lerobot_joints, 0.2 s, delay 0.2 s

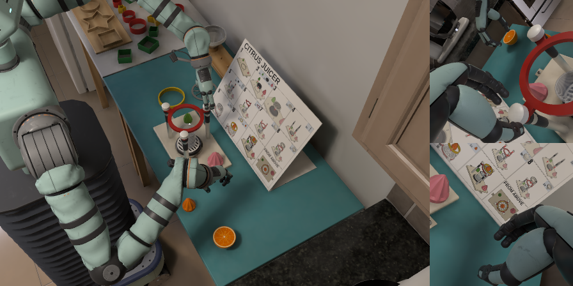R joints -2 41 -1 125 60 -90 44, 389 -321 931, 0 1 -100, 99 10 0, 37, tips 13 14 105, 18 64 105, 4 64 105. L joints 106 21 -119 68 -19 42 87, 489 -74 1003, 4 -2 -100, 17 98 -1, 36, tips 12 -15 104, 18 -63 106, 3 -64 105. Torso joints 333. Base. Camera 93 -875 1999, 28 52 -81, 88 -48 -1
{"right_j1.pos": -1.8, "right_j2.pos": 40.7, "right_j3.pos": -1.0, "right_j4.pos": 125.2, "right_j5.pos": 59.9, "right_j6.pos": -90.3, "right_j7.pos": 44.1, "right_grip.pos": 46, "right_thumb_x.pos": 12.8, "right_thumb_y.pos": 14.5, "right_thumb_z.pos": 104.5, "right_index_x.pos": 18.2, "right_index_y.pos": 64.0, "right_index_z.pos": 105.3, "right_middle_x.pos": 3.5, "right_middle_y.pos": 63.6, "right_middle_z.pos": 104.7, "left_j1.pos": 105.9, "left_j2.pos": 20.6, "left_j3.pos": -119.1, "left_j4.pos": 68.2, "left_j5.pos": -19.3, "left_j6.pos": 41.7, "left_j7.pos": 87.5, "left_grip.pos": 45, "left_thumb_x.pos": 12.3, "left_thumb_y.pos": -15.0, "left_thumb_z.pos": 104.3, "left_index_x.pos": 18.0, "left_index_y.pos": -63.3, "left_index_z.pos": 105.6, "left_middle_x.pos": 3.4, "left_middle_y.pos": -63.7, "left_middle_z.pos": 104.9, "t1.pos": 333.1, "forward.pos": 0.0, "left.pos": 0.0, "turn_left.pos": 0.0}

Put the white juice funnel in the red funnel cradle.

{"right_j1.pos": -1.8, "right_j2.pos": 40.7, "right_j3.pos": -1.0, "right_j4.pos": 125.2, "right_j5.pos": 59.9, "right_j6.pos": -90.3, "right_j7.pos": 44.2, "right_grip.pos": 46, "right_thumb_x.pos": 13.0, "right_thumb_y.pos": 15.0, "right_thumb_z.pos": 104.0, "right_index_x.pos": 18.3, "right_index_y.pos": 64.0, "right_index_z.pos": 105.4, "right_middle_x.pos": 3.1, "right_middle_y.pos": 63.4, "right_middle_z.pos": 104.6, "left_j1.pos": 106.1, "left_j2.pos": 20.7, "left_j3.pos": -119.0, "left_j4.pos": 68.1, "left_j5.pos": -19.4, "left_j6.pos": 42.1, "left_j7.pos": 87.4, "left_grip.pos": 39, "left_thumb_x.pos": 12.3, "left_thumb_y.pos": -18.0, "left_thumb_z.pos": 104.3, "left_index_x.pos": 18.0, "left_index_y.pos": -59.3, "left_index_z.pos": 105.6, "left_middle_x.pos": 3.4, "left_middle_y.pos": -61.7, "left_middle_z.pos": 104.9, "t1.pos": 333.1, "forward.pos": 0.0, "left.pos": 0.0, "turn_left.pos": 0.0}
